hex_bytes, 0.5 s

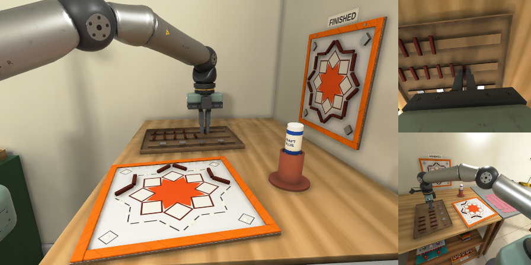R 17 208 727, 0 100 0, 99 0 13, 7. Base. Camera 1024, 0 29 96, 100 1 0

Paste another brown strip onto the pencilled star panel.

3F258F74080180558FF1B800800800
